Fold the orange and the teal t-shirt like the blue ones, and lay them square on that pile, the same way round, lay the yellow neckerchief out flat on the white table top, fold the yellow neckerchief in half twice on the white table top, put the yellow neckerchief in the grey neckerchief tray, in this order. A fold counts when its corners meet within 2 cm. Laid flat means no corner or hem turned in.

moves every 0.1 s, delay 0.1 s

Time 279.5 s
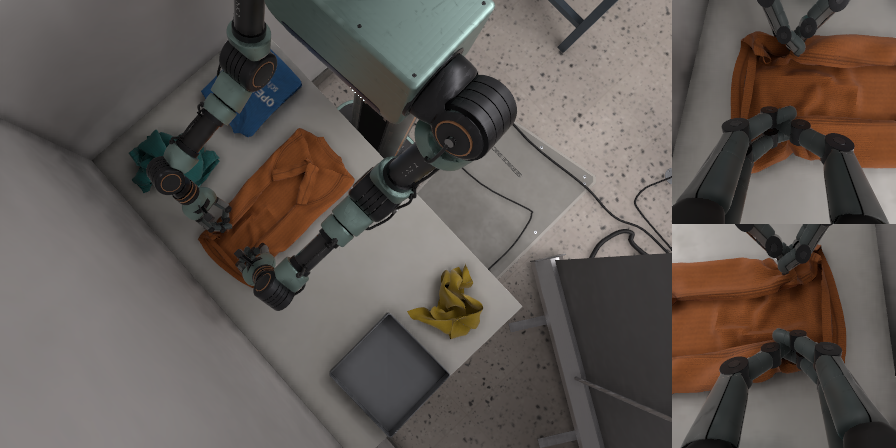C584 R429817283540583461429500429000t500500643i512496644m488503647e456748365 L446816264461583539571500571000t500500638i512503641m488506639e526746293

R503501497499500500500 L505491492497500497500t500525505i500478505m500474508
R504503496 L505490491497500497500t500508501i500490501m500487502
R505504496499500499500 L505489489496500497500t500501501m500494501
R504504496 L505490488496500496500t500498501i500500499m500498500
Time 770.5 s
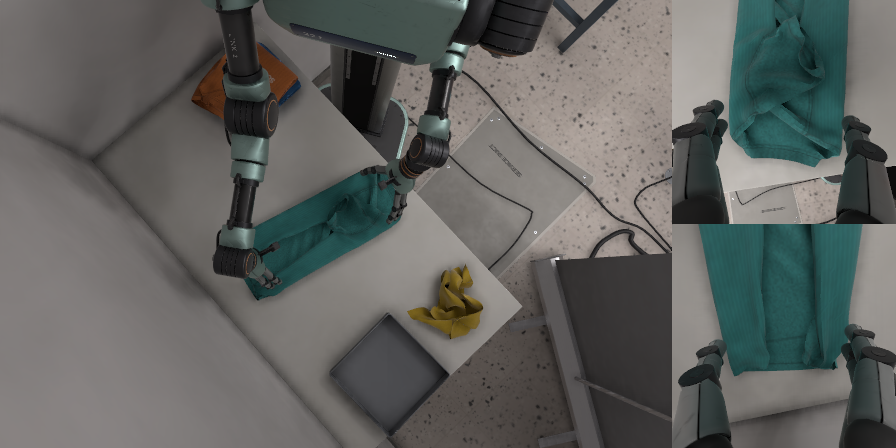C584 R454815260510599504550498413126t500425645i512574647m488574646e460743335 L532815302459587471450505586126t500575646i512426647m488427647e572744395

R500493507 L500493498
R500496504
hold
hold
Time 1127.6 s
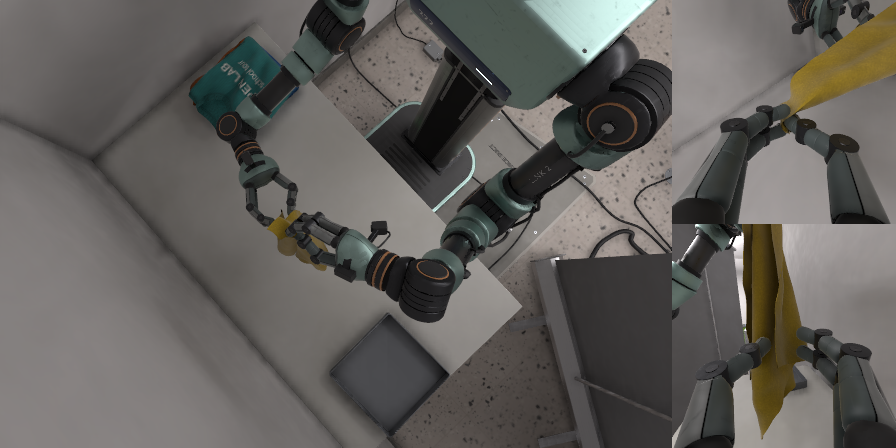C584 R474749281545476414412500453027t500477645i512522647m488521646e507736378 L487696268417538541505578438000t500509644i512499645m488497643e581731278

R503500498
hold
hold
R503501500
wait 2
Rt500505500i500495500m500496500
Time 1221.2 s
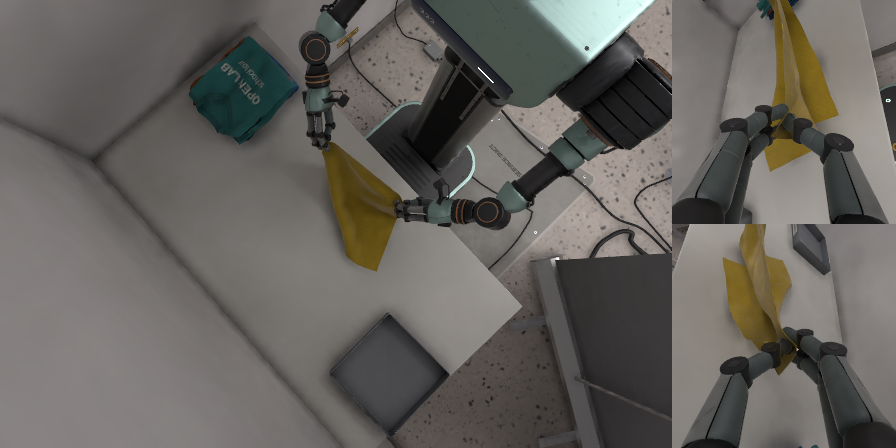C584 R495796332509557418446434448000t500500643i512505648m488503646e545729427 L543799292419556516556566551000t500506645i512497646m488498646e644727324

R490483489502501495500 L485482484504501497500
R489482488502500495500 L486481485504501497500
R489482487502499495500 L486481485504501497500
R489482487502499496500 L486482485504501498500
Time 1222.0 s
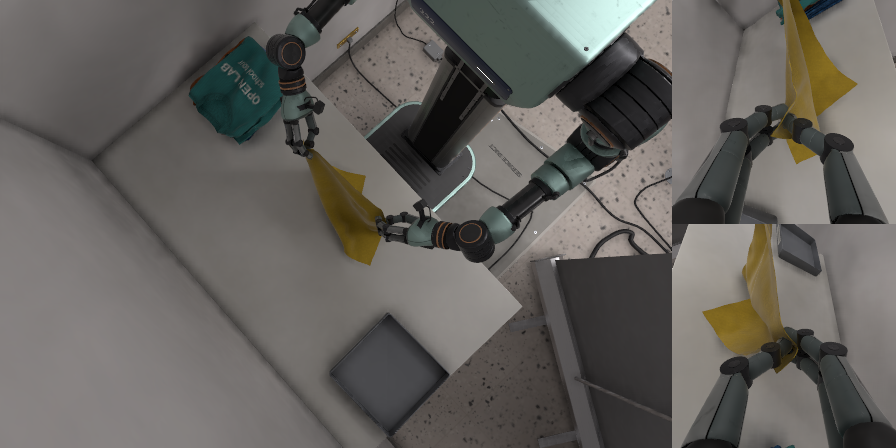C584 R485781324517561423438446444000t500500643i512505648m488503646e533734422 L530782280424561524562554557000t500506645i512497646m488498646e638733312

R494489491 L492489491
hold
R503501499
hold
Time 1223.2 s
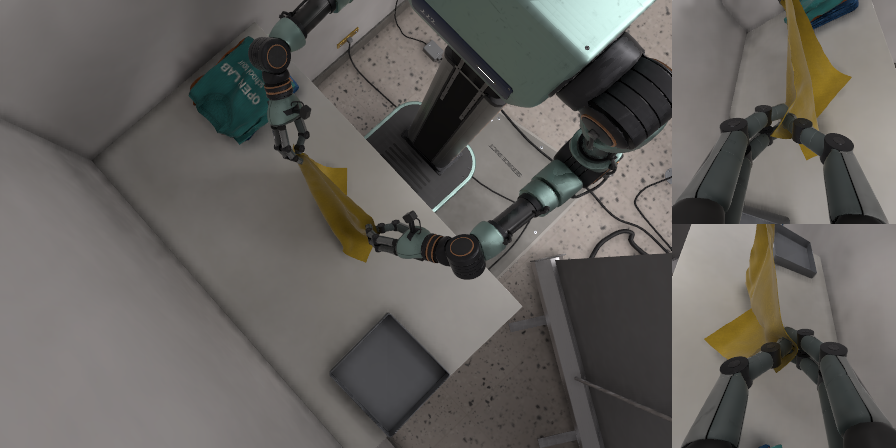C584 R480773319521562425435451442000t500500643i512505648m488503646e525736417 L524774274427562529564549559000t500506645i512497646m488498646e631736303

R486484485503500496500 L485484483504501497500
R487484485503500496500 L485484484504500497500
R487484485502499495500 L485483484504500497500
R487485485502499495500 L485485484504501497500
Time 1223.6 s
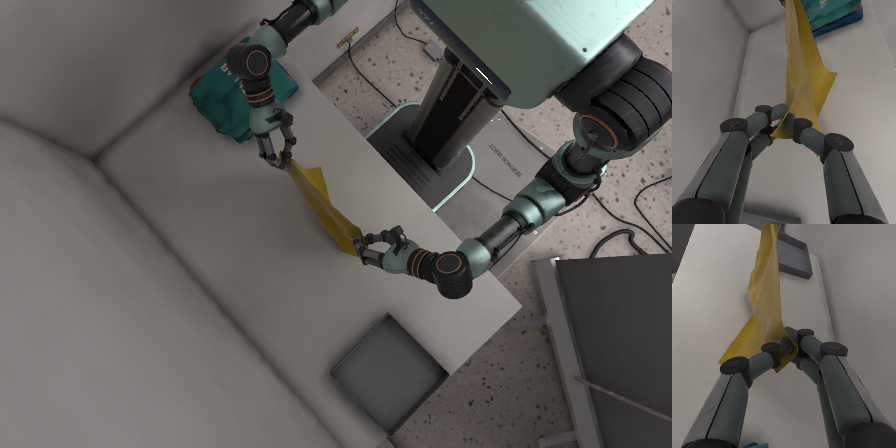C584 R473766313525564427432458440000t500501643i512505648m488503646e517737409 L516766267430563533567543561000t500506645i512497646m488498646e622738295

R485486484502499496500 L483486482504501498500
R484487483502500497500 L482487482503501498500
R484488483502500498500 L483488482502500498500
R484488484502500498500 L483488482502500499500
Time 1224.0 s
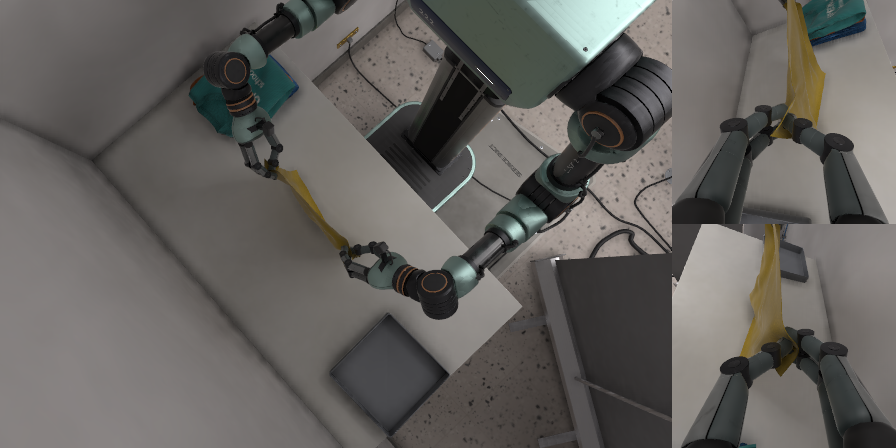C584 R466760307530564429431463438000t500501643i512505648m488503646e508737400 L509760261433564537569537562000t500506645i512497646m488498646e612738286

R484488484501500498500 L483488483502500499500
R484488483501500498500 L483488483502501499500
R484489482501500498500 L483490482502500499500
R483489482501500498500 L482490481502500499500
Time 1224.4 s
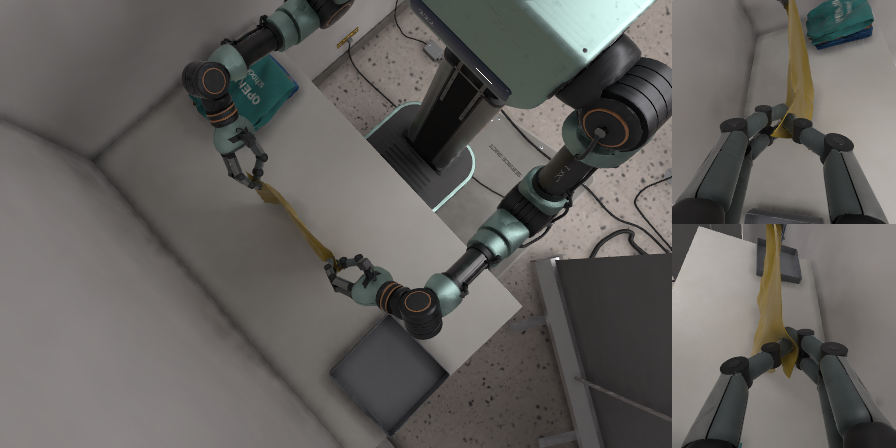C584 R459755300532565431430467437000t500501643i512505648m488503646e500735391 L501755254434564539570533563000t500506645i512497646m488498646e601736279

R482490482501500498500 L482491481502500499500
R482491482501500498500 L482491481502500499500
R482491482501500498500 L481491481502500498500
R483492482501500498500t500522485 L482492482502500498500
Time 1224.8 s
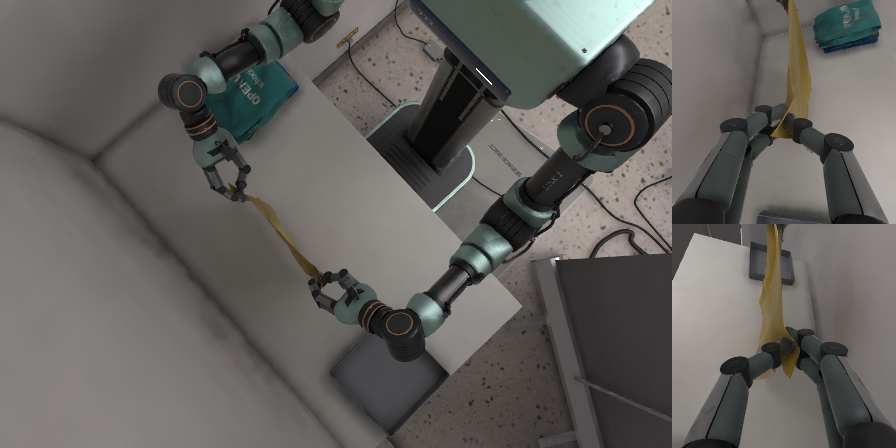C584 R451751293534565432429470436000t500501643i512505648m488503646e493731381 L493751246435564541571530564000t500506645i512497646m488498646e591732272

R484493484501500498500 L484494484
R486494486501500498500 L487496485501500499500
R489496489501500499500 L490497488
R493497491 L493497491501500500500
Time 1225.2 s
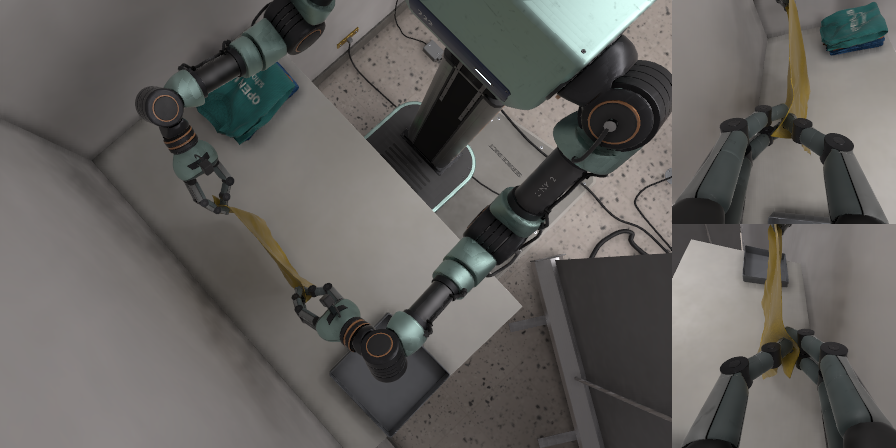C584 R443748286536564433428473436000t500501643i512506648m488503646e486725372 L485748239437565543571527565000t500506645i512497646m488499646e582726266

R496498494 L496499494501500500500
R499498496 L498499496
hold
R502500499500500499500
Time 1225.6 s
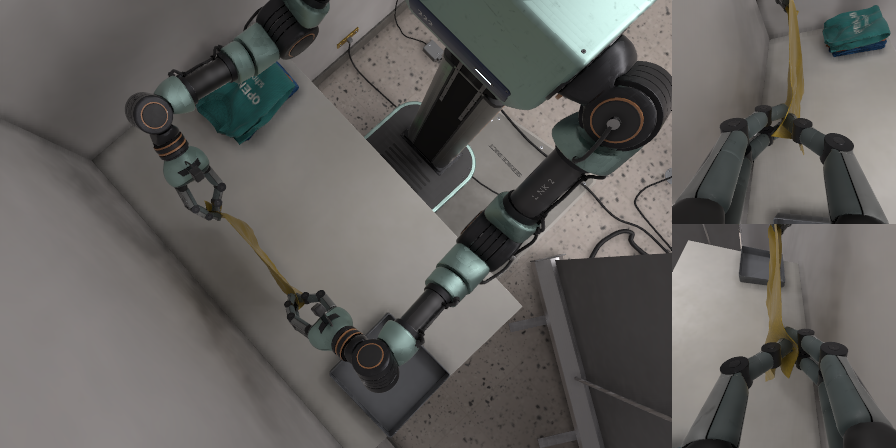C584 R440747283536565433428473436000t500501643i512506648m488503646e483722369 L483747237437564544572526565000t500506645i512497646m488499646e578723263

hold
hold
R502501500
hold
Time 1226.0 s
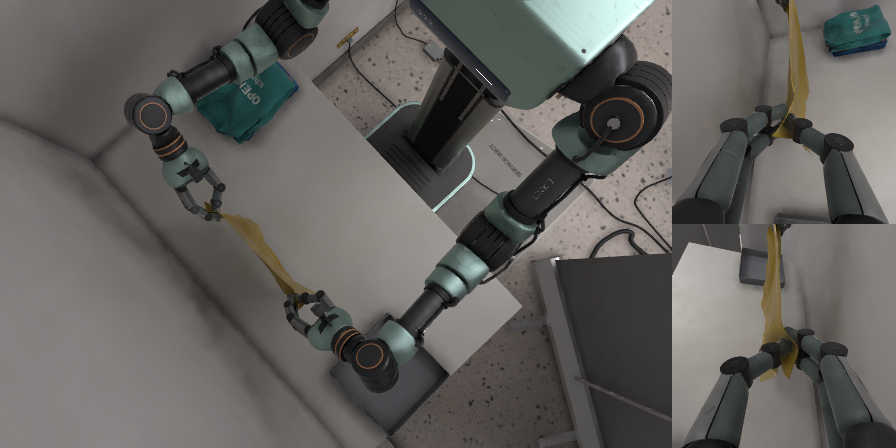C584 R440746283537564433428474436000t500501643i512506648m488503646e483722369 L482747237437564543572526565000t500506645i512497646m488499646e578723263

hold
L503500500
hold
hold
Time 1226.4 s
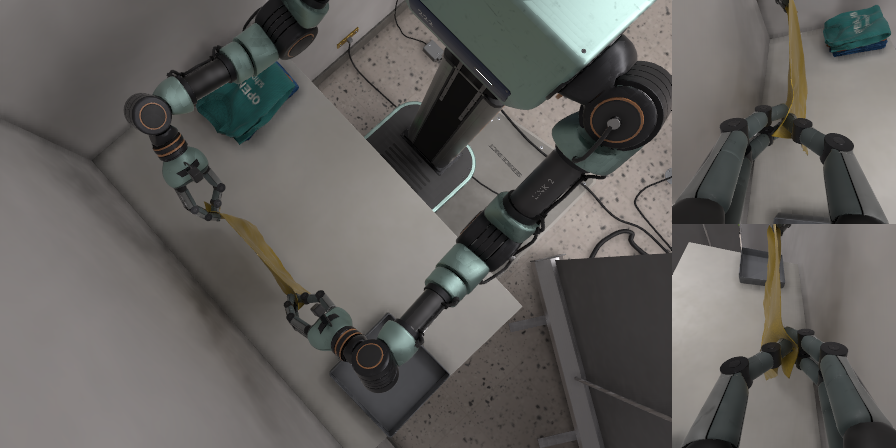C584 R440747283537564433428474436000t500501643i512506648m488503646e483722369 L482747237437564543572526565000t500506645i512497646m488499646e578723264

hold
hold
hold
hold
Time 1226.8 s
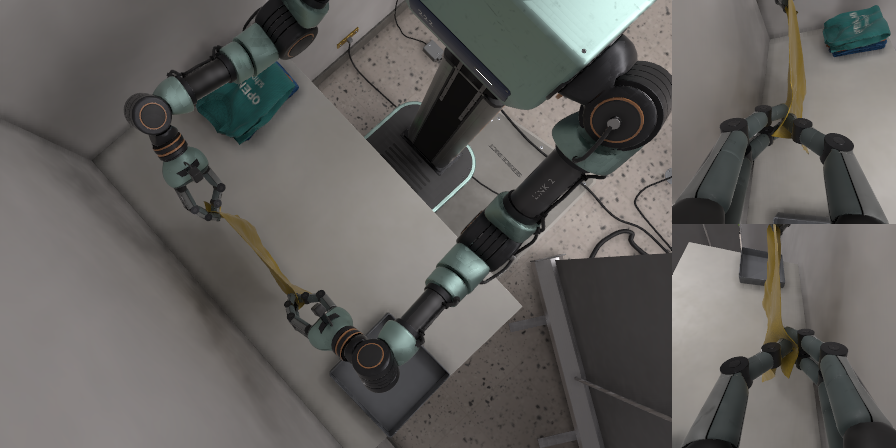C584 R440747283537564433428474436000t500501643i512506648m488503646e483722369 L483746237437564544572526565000t500506645i512497646m488499646e579723264

hold
hold
hold
hold
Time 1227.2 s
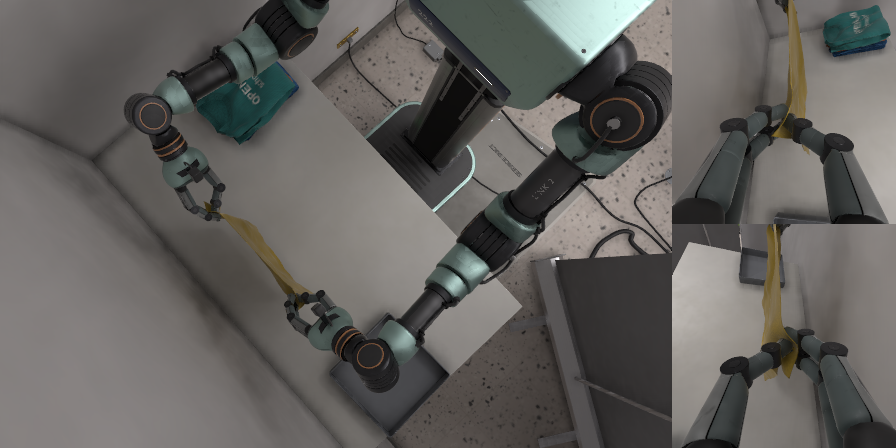C584 R440747283537564433428474436000t500501643i512506648m488503646e483722369 L483746237437564543572526565000t500506645i512497646m488499646e579723264

hold
hold
hold
hold
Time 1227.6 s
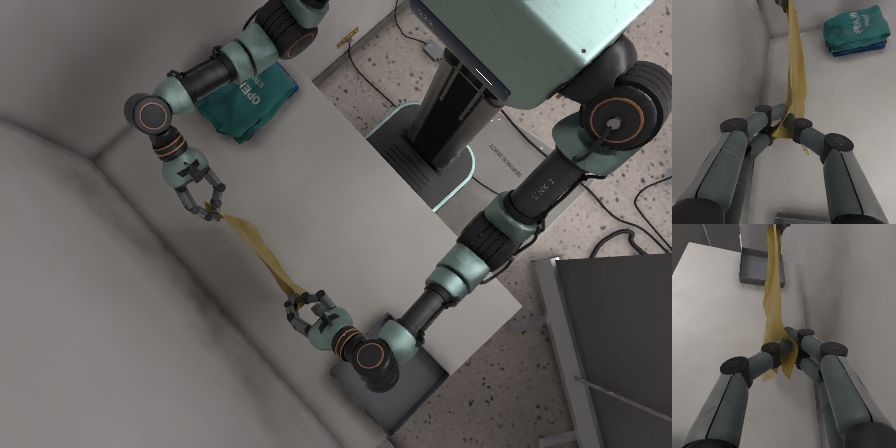C584 R440747283537564433428474436000t500501643i512506648m488503646e483722369 L483746237437564543572526565000t500506645i512497646m488499646e579723264

hold
hold
hold
hold
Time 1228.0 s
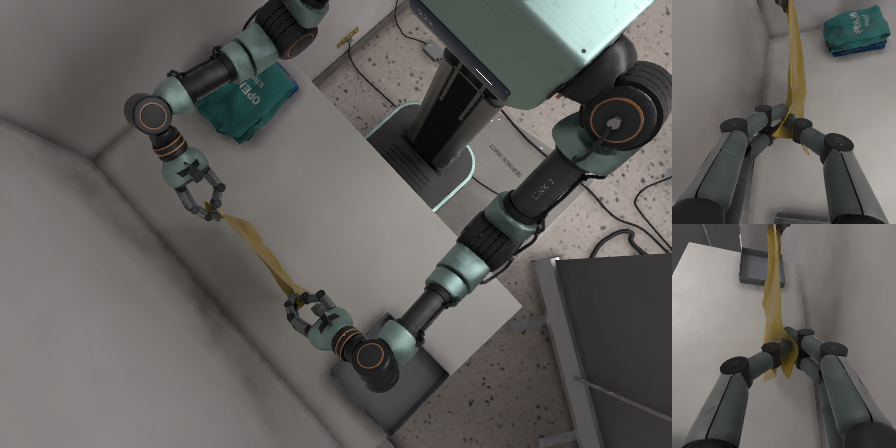C584 R440747283537564433428474436000t500501643i512506648m488503646e483722369 L483746237437564543572526565000t500506645i512497646m488499646e579723264

hold
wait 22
R503502500 L502503499
R503504501 L503505500
R504508501 L504509501
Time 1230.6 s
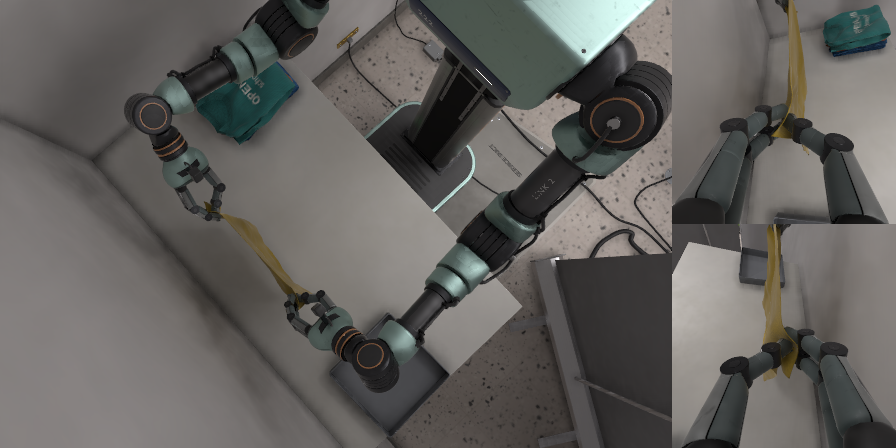C584 R440747283537564433428474436000t500501643i512506648m488503646e483722369 L483747237437564543572526565000t500506645i512497646m488499646e579723264

R504512502500500501500 L505512502
R506516503 L506517503500500501500
R508520505 L507520504499500501500
R511522507499500501500 L510522507499500501500
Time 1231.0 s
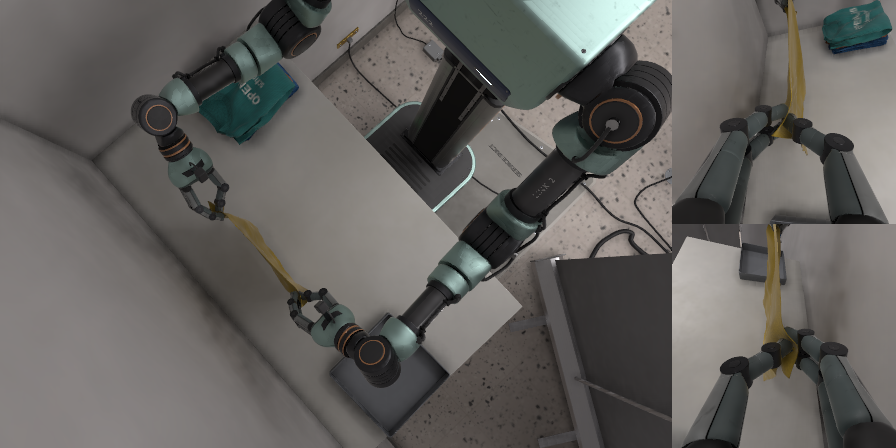C584 R441752284536565433428473436000t500501643i512506648m488503646e484724370 L484752238437564543571527565000t500506645i512497646m488499646e580724265

R513522509499500502500 L512522509498500501500
R515520512499500502500 L514521511498500502500
R517518513499500502500 L516519513498500502500
R518517514499500502500 L517518513498500501500
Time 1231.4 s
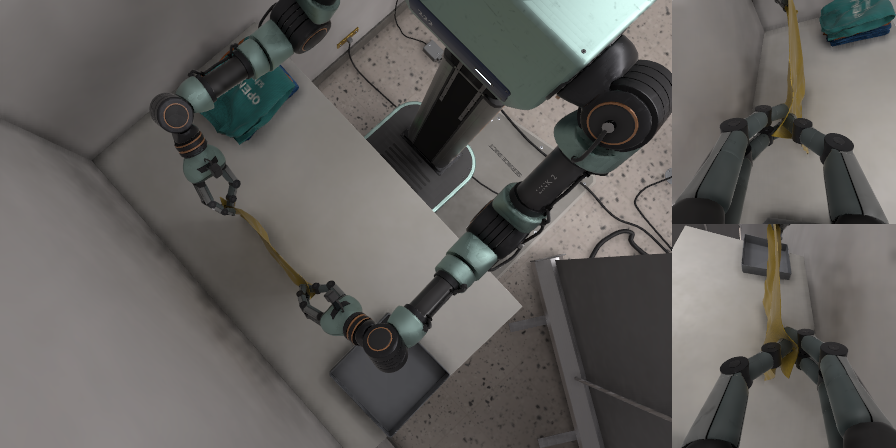C584 R446761289535564432429471436000t500501643i512506648m488503646e489728375 L488761242436564542571530564000t500506645i512497646m488499646e585729269

R518518514499500502500 L518518513498500501500
R518518513499500502500 L517518513498500502500
R518518513499500502500 L517518513498500502500
R517517513499500503500 L517518513498500502500
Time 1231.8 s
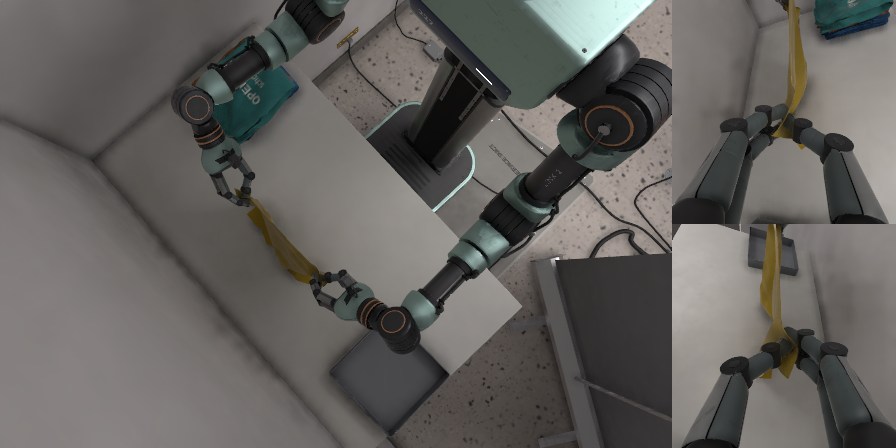C584 R452768294533564431430467437000t500501643i512505648m488503646e496733382 L495768248434564540570533563000t500506645i512497646m488498646e593733276

R517518513499501503500 L517519513498500502500
R517518513499501503500 L517519514498499502500
R517518513498500502500 L517518513498499502500
R517517513498500502500 L517518513498500502500
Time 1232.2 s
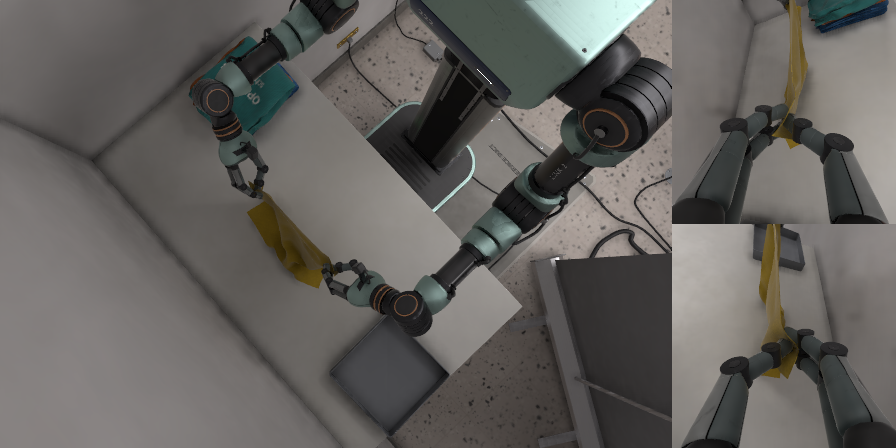C584 R458775300529564429431463438000t500501643i512505648m488503646e504736389 L501775253432564537569537563000t500506645i512497646m488498646e600737282

R518518514499500503500 L517519513497500502500
R518517513499500503500 L516518513
R518518513498500503500 L517518513498500502500
R517517513498500503500 L517518513498500502500
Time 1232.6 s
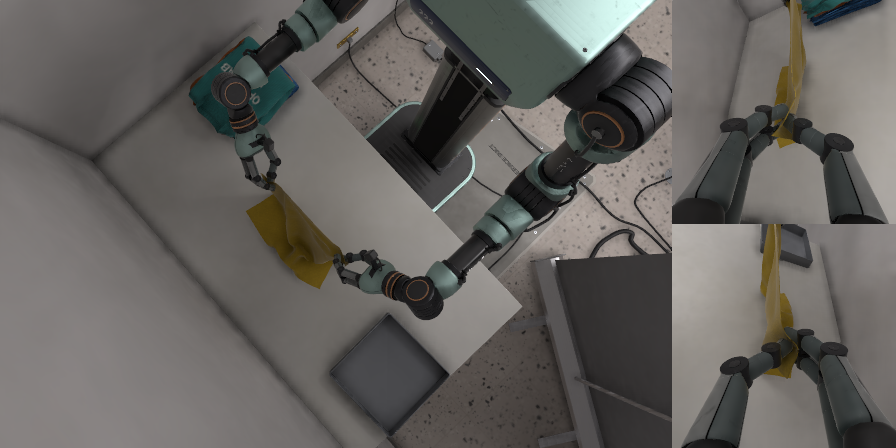C584 R465782306527564428432460439000t500501643i512505648m488503646e511738396 L507782259431563535568540562000t500506645i512497646m488498646e608738289

R518517513498500503500 L518519514497500502500
R518517513 L517518514497500502500
R517517513499500502500 L516517513498500502500
R511510508499500502500 L511511508
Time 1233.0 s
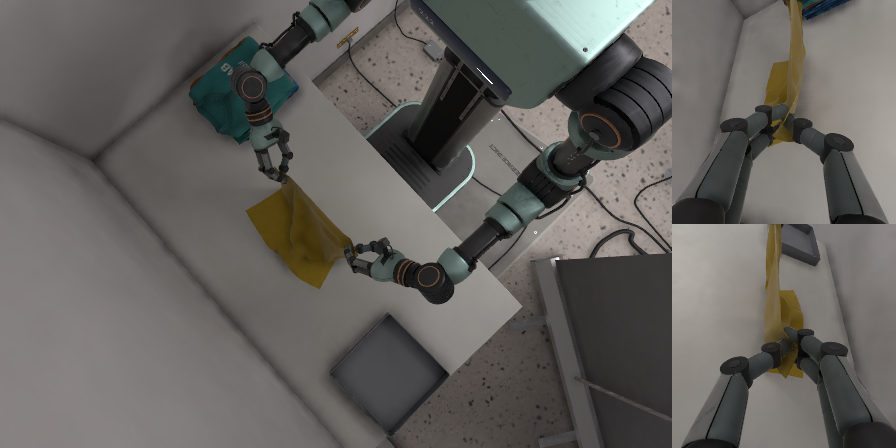C584 R471789311525563426433456440000t500501643i512505648m488503646e517738403 L514789265429563532566544560000t500506645i512497646m488498646e615739295

L505505503499500501500
R502501499
L501502499500500500500
hold
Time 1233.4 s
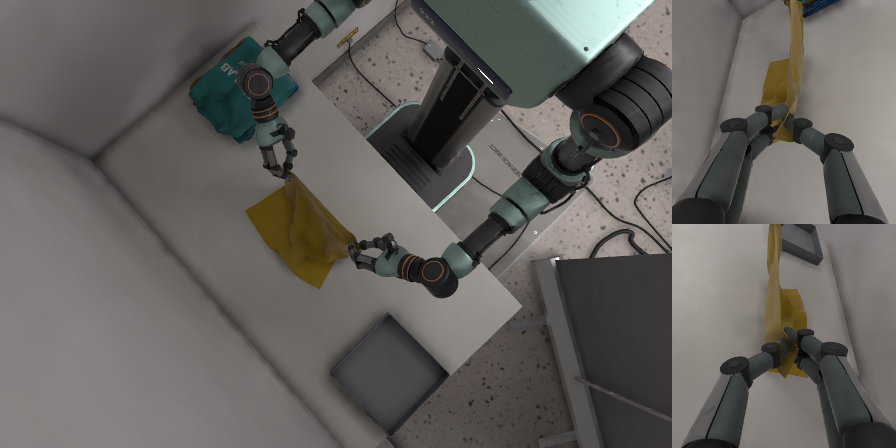C584 R472791313524563426434454440000t500501643i512505648m488503646e520738405 L515790266428562531566546560000t500506645i512497646m488498646e617739297

hold
hold
R503500500
hold
hold
